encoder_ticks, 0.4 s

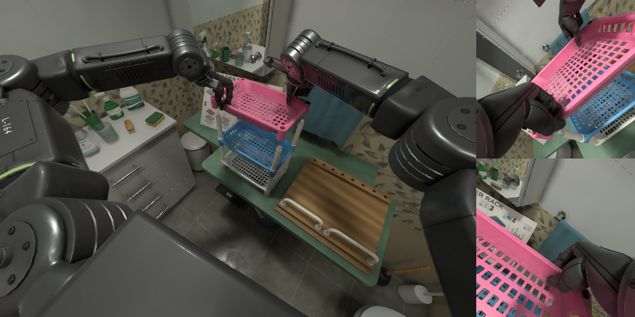R joints 100 -11 -97 49 69 -72 76, 643 129 377, 2 11 -99, 99 -17 0, 0, tips 12 31 104, 19 44 105, 5 42 105, -8 36 47, -18 35 43. L joints 114 73 -108 115 77 -60 36, 518 303 377, 1 0 -100, -99 17 -1, 3, tips 13 -28 104, 19 -41 104, 6 -47 105, -9 -36 47, -18 -35 43. Torso joints 844. Base. Head 28 52. Camera 121 40 708, 54 29 -79, 48 -88 0
3180,1926,941,2600,2838,1234,2917,0,12,31,104,19,44,105,5,42,105,-8,36,47,-18,35,43,3343,2879,818,3352,2924,1367,2459,3,13,-28,104,19,-41,104,6,-47,105,-9,-36,47,-18,-35,43,844,0,0,2048,2371,2636

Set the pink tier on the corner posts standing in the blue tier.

3174,1927,938,2604,2829,1244,2925,0,14,45,99,18,36,102,4,36,101,-9,37,47,-18,35,43,3338,2876,815,3348,2919,1368,2462,0,16,-41,100,18,-39,103,5,-37,100,-9,-36,47,-18,-35,43,844,0,0,2048,2371,2636
